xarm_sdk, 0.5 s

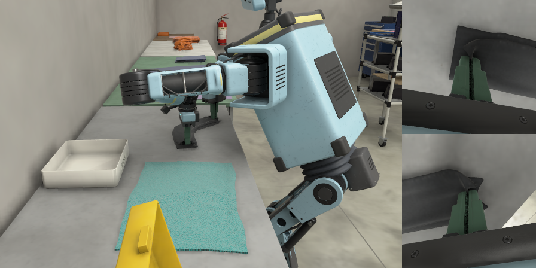R 440 -158 823, 0 -1 -100, -24 -97 1, 2. L 360 171 823, 1 0 -100, 68 -74 1, 3. Base. Camera -416 1259 1330, 52 -79 -34, -84 -55 -1
right.set_servo_cartesian([439.6, -157.5, 822.9, 179.7, -0.3, -14.1])
right.set_gripper_position(17)
left.set_servo_cartesian([359.7, 170.8, 823.3, 179.6, -0.2, 42.5])
left.set_gripper_position(20)
base.move(0.0, 0.0, 0.0)

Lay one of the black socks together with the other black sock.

right.set_servo_cartesian([438.3, -158.0, 820.9, 179.7, -0.3, -14.0])
right.set_gripper_position(234)
left.set_servo_cartesian([358.7, 170.2, 821.5, 179.6, -0.2, 42.5])
left.set_gripper_position(229)
base.move(-0.2, 0.0, 0.0)
